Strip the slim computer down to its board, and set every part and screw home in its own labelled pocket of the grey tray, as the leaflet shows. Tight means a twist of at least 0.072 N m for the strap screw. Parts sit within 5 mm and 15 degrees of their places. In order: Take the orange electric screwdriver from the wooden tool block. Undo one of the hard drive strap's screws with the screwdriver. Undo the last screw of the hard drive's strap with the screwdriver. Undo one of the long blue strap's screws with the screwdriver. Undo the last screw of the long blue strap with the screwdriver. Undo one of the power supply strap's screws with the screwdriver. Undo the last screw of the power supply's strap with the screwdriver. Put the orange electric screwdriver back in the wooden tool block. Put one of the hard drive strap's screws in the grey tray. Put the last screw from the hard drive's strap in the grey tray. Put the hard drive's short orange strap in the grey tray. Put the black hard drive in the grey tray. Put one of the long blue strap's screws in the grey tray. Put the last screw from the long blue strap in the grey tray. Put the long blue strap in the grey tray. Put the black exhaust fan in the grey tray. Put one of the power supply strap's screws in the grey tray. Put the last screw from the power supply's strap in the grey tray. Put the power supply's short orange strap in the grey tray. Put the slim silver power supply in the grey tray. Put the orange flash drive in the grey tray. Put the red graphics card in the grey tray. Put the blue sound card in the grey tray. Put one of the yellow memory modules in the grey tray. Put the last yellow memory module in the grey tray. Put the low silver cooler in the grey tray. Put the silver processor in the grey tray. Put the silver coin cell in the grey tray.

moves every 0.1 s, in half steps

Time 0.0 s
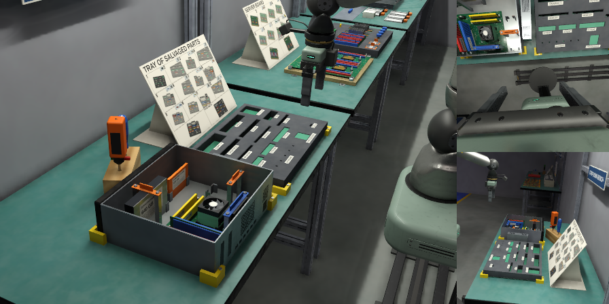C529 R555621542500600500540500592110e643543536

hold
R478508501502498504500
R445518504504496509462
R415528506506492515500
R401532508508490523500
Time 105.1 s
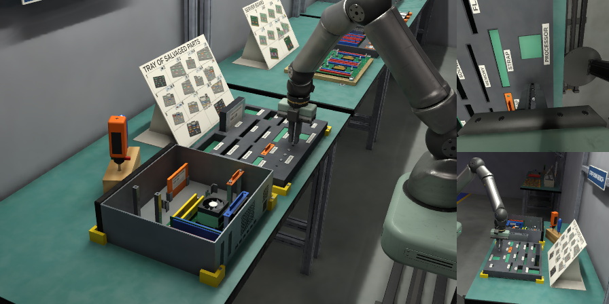C529 R556687607500600500591500458008e581565548

R499516503
R500516500
R500510500
hold
hold
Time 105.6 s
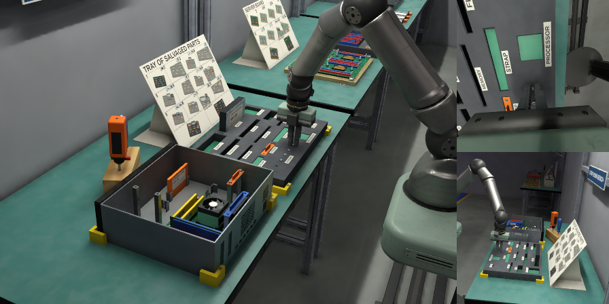C529 R556690607500600500591500458008e580567549

R500500500500500500513
hold
hold
hold
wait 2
R498480496
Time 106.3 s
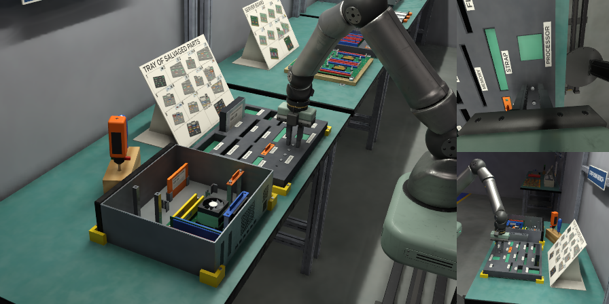C529 R556690607500600500591500458021e580567549

R495460489
R485454465
R474460441500500500497
R464466422
R461470410
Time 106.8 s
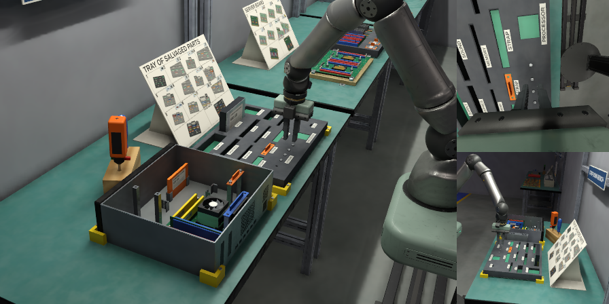C529 R550680595500600500591500458018e586560538

R457474405
R458476405
R458478405
R458480403e512492447
R456482404e510496448
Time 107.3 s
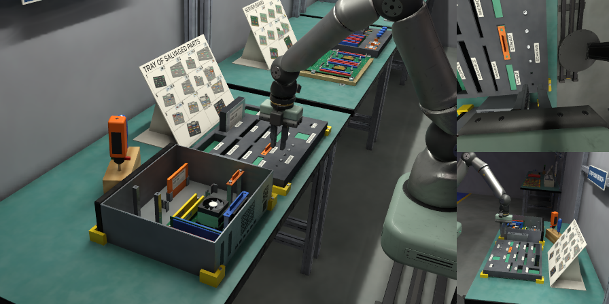C529 R539673568500600500591500458018e591556523

R456482404
R458480405
R458480403
R456482404
R457484405
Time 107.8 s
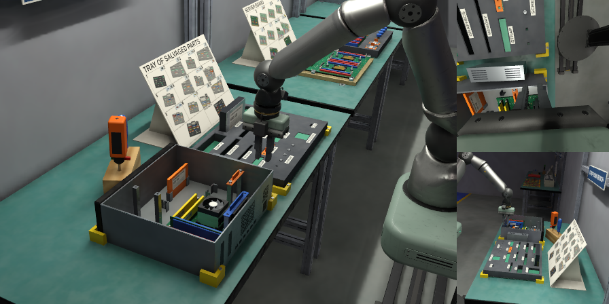C529 R527668542500600500591500458018e593556511

R458484405
R458484403
R456486404
R457492405
R465500419
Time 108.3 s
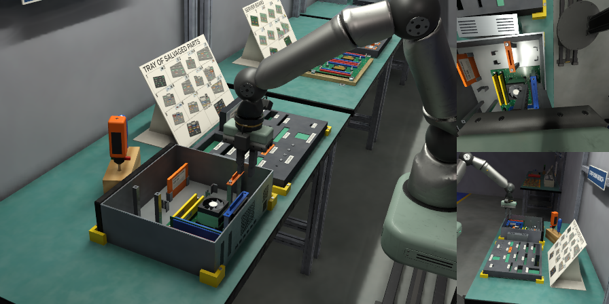C529 R515664515500600500591500458018e592559501

R473508438
R482520464
R494530485
R498520496
hold
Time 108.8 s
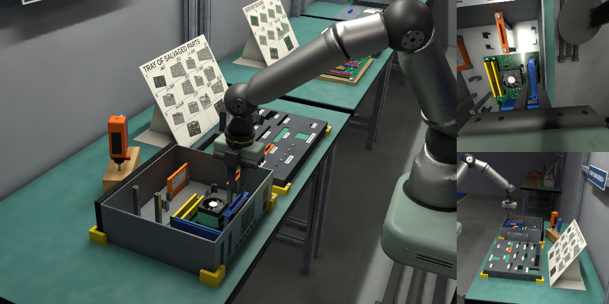C529 R511669506500600500591500458018e588563496

hold
R501516502
R500534500e486514489
R500540500
R502534499
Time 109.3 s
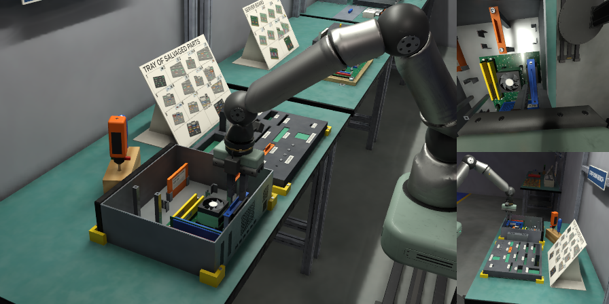C529 R511675506500600500591500458018e585566494

R501520502
hold
hold
R499500498500500500482
hold
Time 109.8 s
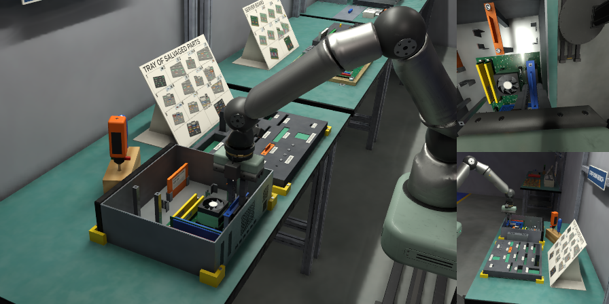C529 R511677506500600500591500458003e584567494

R500500500
hold
hold
hold
R502480506
R505462515
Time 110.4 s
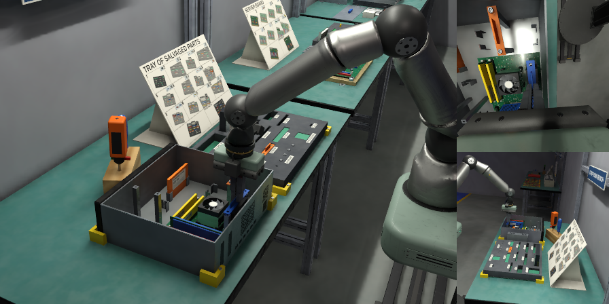C529 R511674507500600500591500458002e585566495

R512458538
R519466564
R526476585
R530486598
R530494605
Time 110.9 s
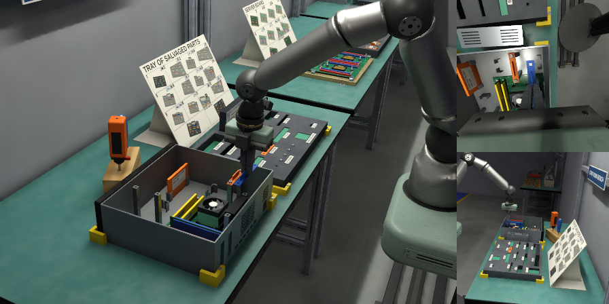C529 R518667528500600500591500458002e590559504

R532498604
R532504604
R532506604
R532508604
R530508605
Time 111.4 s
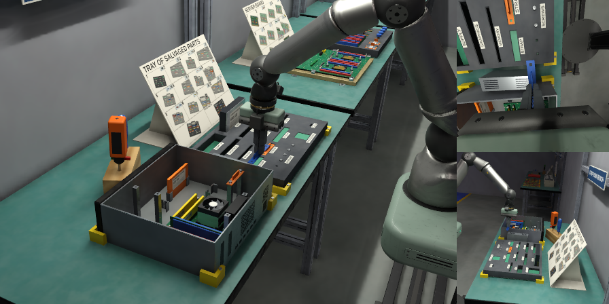C529 R526669557500600500591500458002e589557516

R530510605e484508539
R532510604e483510540
R533508606e483510547
R532506604e483510551
R532508604e481514552
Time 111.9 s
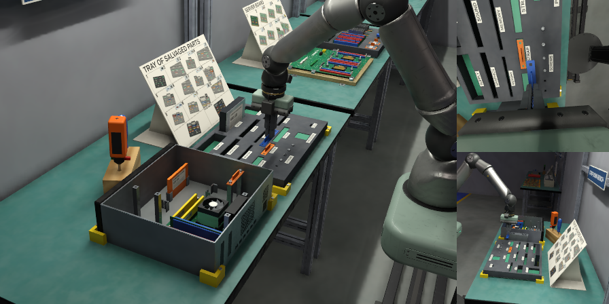C529 R535671586500600499591500458002e585560529

R532510604
R530512605
R531516602
R531520602
R530526598
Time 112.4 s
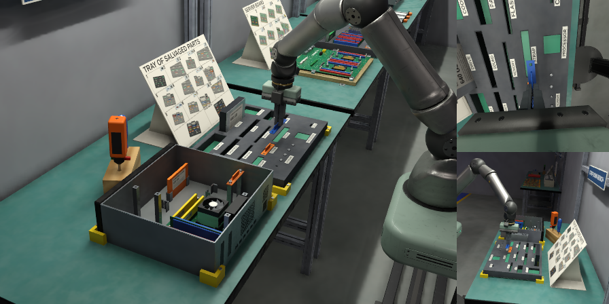C529 R544676614500600499591500458002e580566546

R526534585
R521540567
R513544540
R505544517
R502528504
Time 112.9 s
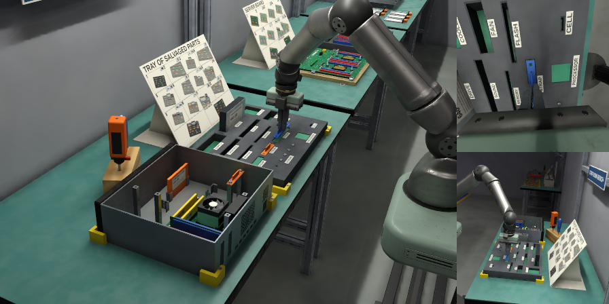C529 R548687627500600500591500458002e576575559

hold
hold
hold
R499504498
R499510498
R497514499
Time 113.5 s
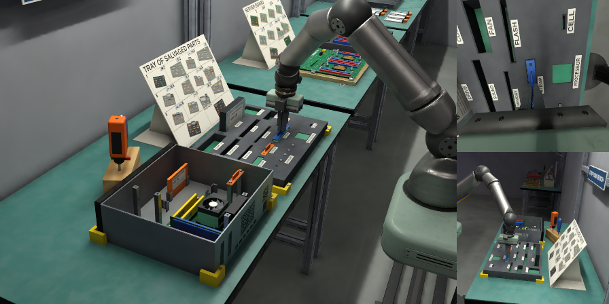C529 R548688627500600500591500458002e575576559

R500512500
R500508500
hold
hold
hold
R500498500500500500516
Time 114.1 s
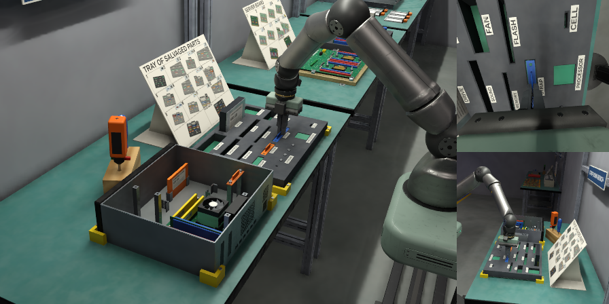C529 R547690627500600500591500458002e574577560

hold
R500500500
hold
hold
hold
R499476498
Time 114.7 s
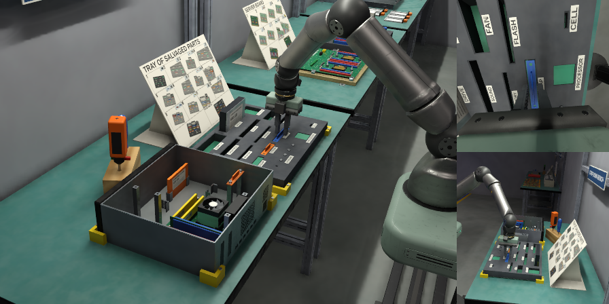C529 R547690627500600500591500458018e574576560

R498454490
R490452467
R482464443500500500514
R476470419
R471474404
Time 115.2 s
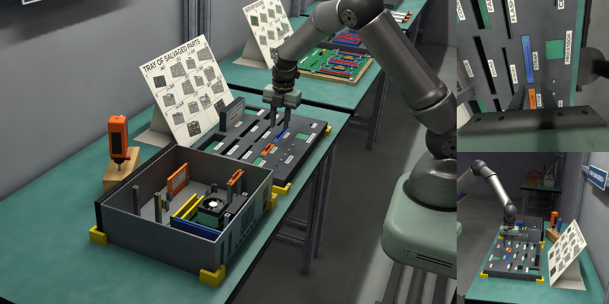C529 R544679615499600500591501458032e578568549

R468478396e510474428
R468482396
R468484396
R468486396
R468488396
